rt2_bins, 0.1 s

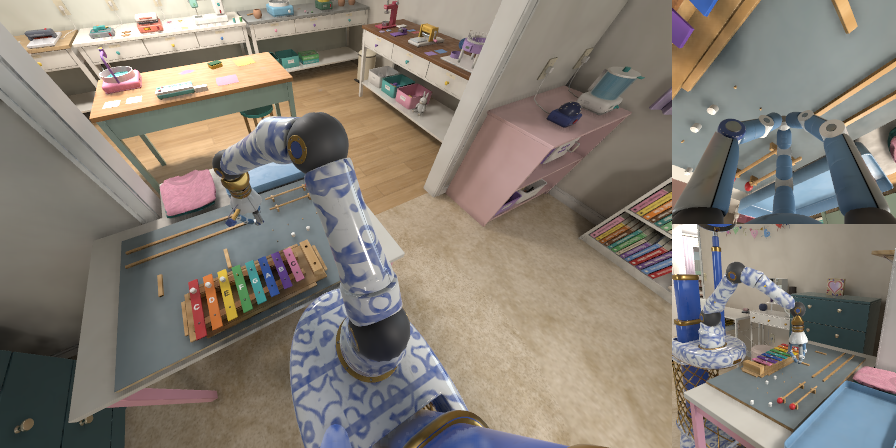R 562 144 97, 8 0 -100, 94 33 7, 8, tips 0 -12 146, 10 5 146, -11 7 146. Base. Camera 6 117 720, 53 -27 -80, -46 -89 0

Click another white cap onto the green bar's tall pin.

0 110 140 128 127 132 128 255 128 128 128 128 128 128 128 128 128 128 128 128
